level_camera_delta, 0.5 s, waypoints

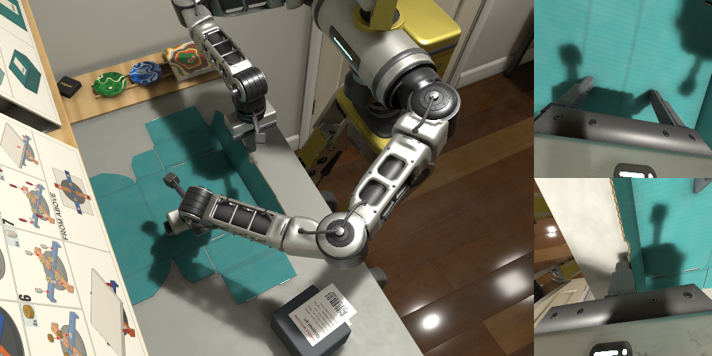R -24 960 743, 0 100 0, -89 0 -47, 0. L -159 1019 568, -18 92 34, 88 0 47, 100. Base. Camera 1037, 1 83 56, 100 -2 0

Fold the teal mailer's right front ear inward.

R480531580479499488500 L502517500499501500501 B500500500
